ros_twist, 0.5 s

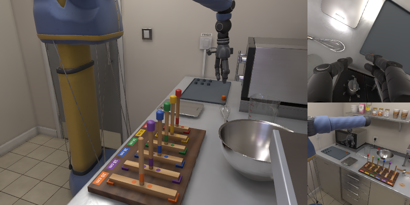R 844 -137 161, 10 2 -99, -27 96 0, 34, tips 0 -29 177, 15 27 178, -15 27 178. Base. Camera 809 -1371 498, -25 89 -38, 96 27 0

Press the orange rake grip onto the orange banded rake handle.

twist: {linear: {x: 0.040, y: 0.145, z: -0.134}, angular: {x: 0.01, y: -0.02, z: -0.34}}
gripper: {position: 0.034}
thumb: {thumb_x: 0.000, thumb_y: 0.000, thumb_z: 0.000}
index: {index_x: 0.000, index_y: 0.000, index_z: 0.000}
middle: {middle_x: 0.000, middle_y: 0.000, middle_z: 0.000}
cmd_vel: {linear: {x: 0.000, y: 0.000}, angular: {z: 0.000}}
